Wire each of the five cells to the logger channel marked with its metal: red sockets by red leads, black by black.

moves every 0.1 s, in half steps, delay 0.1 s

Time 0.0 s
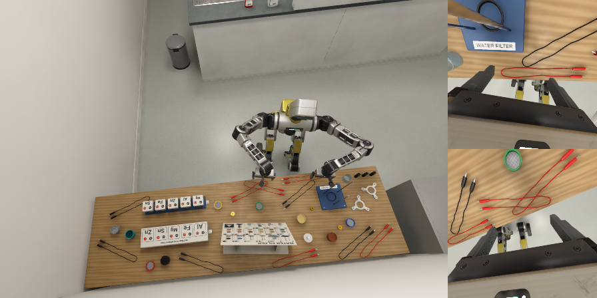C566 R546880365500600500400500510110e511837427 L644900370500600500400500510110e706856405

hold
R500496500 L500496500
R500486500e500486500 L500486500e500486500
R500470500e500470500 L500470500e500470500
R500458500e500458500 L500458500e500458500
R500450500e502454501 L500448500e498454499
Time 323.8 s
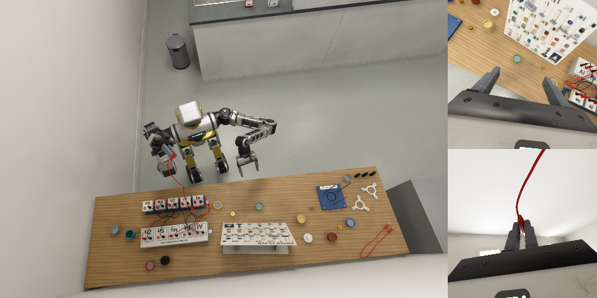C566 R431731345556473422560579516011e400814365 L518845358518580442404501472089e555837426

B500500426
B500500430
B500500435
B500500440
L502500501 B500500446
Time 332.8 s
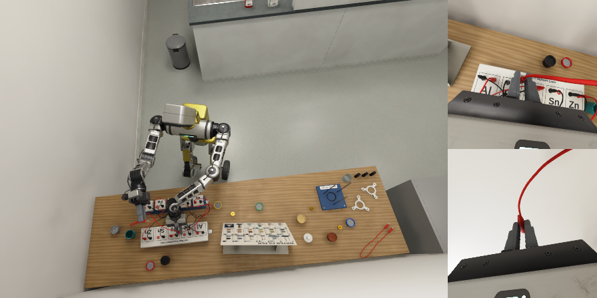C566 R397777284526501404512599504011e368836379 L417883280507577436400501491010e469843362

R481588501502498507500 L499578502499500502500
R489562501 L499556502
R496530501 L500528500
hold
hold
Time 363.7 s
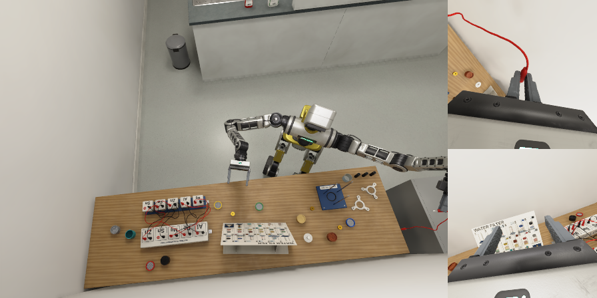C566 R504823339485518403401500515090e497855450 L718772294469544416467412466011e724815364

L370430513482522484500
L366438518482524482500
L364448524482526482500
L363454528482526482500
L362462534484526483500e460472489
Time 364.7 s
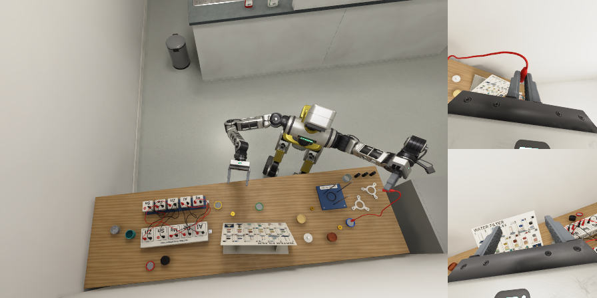C566 R504823339485518403401500515090e497855450 L647749312442532425438423515011e701798357

L369504565490528485500e448480494
L378506563490528485500e447482495
L402508551493524488500
L429506538494516492500
L464502519497508497500
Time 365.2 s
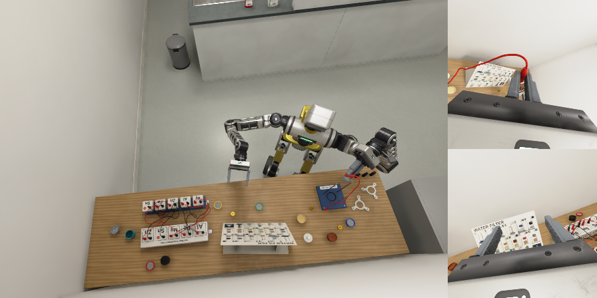C566 R504823339485518403401500515090e497855450 L616750327431534437434434536011e688794356

L490500507
hold
L502500499
hold
hold
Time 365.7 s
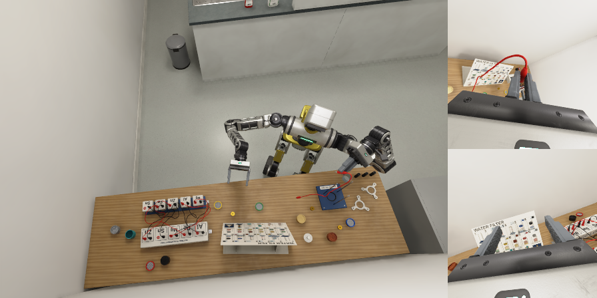C566 R504823339485518403401500515090e497855450 L613750329429534438435434538011e687794356

hold
L501500498
hold
hold
hold
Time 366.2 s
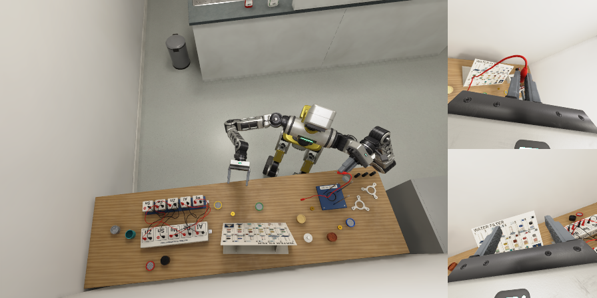C566 R504823339485518403401500515090e497855450 L613750329429534438435434538011e687794356

hold
hold
B500500499
B500500494
B500500485
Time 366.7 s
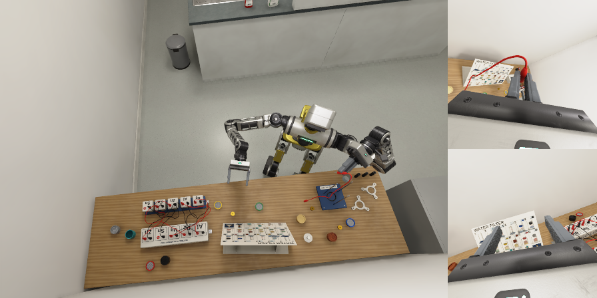C566 R504823340485518403401500515090e497855451 L613750329429534438435434538011e687794355

B500500475
R498500501 L498500501 B500500466
B500500458
B500500450
R499500502 B500500442
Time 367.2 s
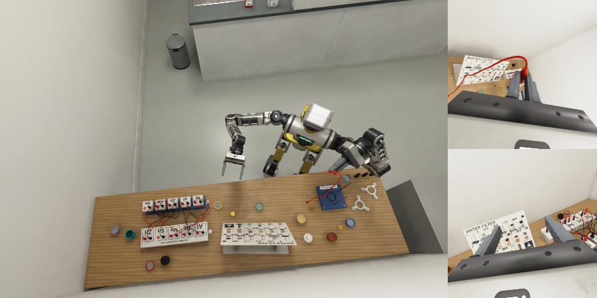C566 R493823355474518405404500527090e499855468 L600750331423534447440434545011e675794348

B500500435
R499500502 L498500501 B500500430
B500500425
B500500421
B500500419
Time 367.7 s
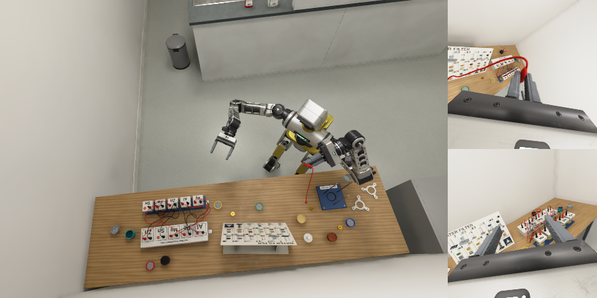C566 R475823391451518415413500550090e510855501 L572750342412534468453434559011e648794339

L500498500500502500500 B500500417
B500500417
R499500502 B500500417
B500500419
B500500422
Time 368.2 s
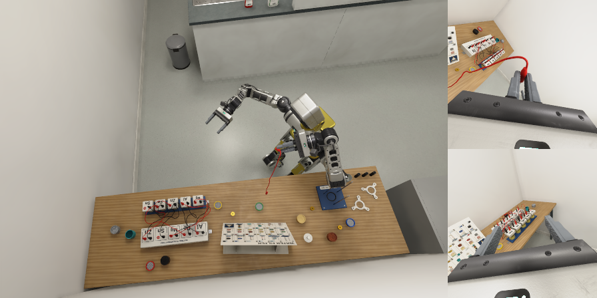C566 R467823440427518434433500574090e534855533 L544750363406534497474434571011e616794337

R501500498 B500500427
B500500432
B500500437
B500500444
B500500451
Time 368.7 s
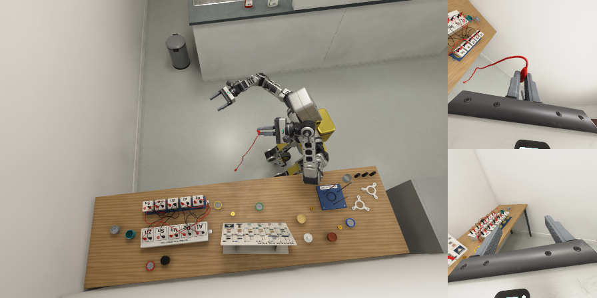C566 R471823480413518454454500589090e559855553 L527750386408534521493434575011e590794343

R499500498 B500500460
L501500498 B500500468
R499500498 B500500478
L501500496 B500500487
R499500498 L503500497500498500500 B501500496
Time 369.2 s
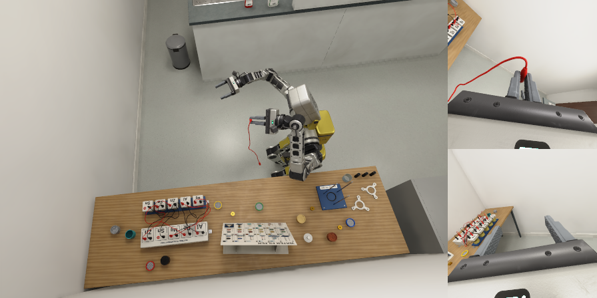C566 R477823499408518465465500594090e570855559 L521750399412534532502434576011e580794347

B504500500
B510500501
R500500500 B517500500
B523500500
B529500500
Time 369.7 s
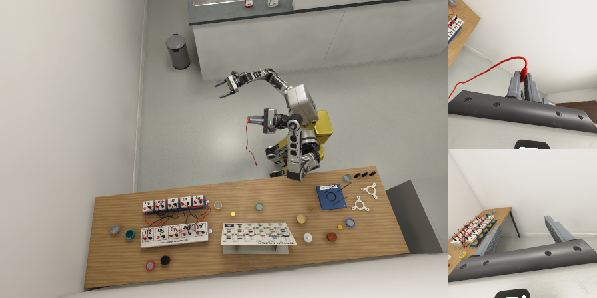C566 R472823499408518466465500594090e564855558 L516750398411534531501434576011e574794346

B535500500
B540500500
B545500500
B550500500
B555500500
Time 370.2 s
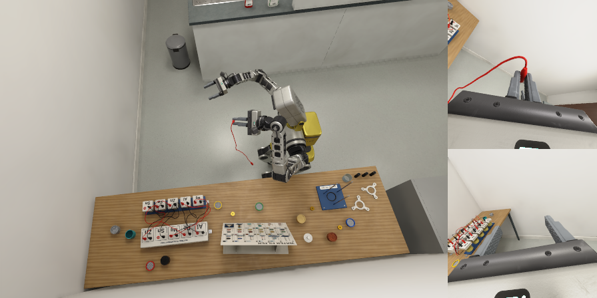C566 R452823497408518466465500594090e542855557 L496750396411534531501434576011e552794344

B559500500
B562500500
B565500500
B568500500
B571500500
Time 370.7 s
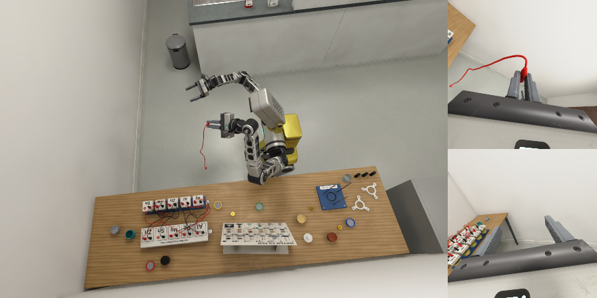C566 R419823494408518466465500594090e508855554 L463750393411534531501434576011e519794341

B573500500
B574500500
B575500500
B576500500
B575500501
